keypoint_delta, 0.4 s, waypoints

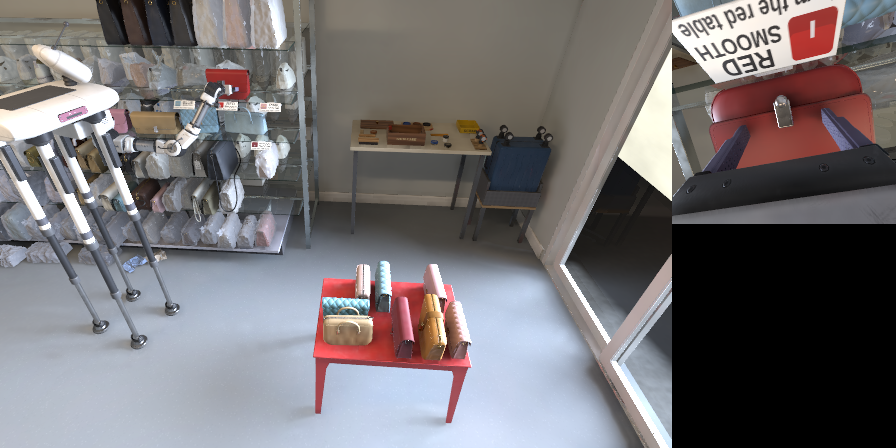R -611 646 2163, 7 26 96, -100 1 7, 100. Base. Camera 1969, 0 59 81, 100 -1 0

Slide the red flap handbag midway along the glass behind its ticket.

R502500529 B500500500
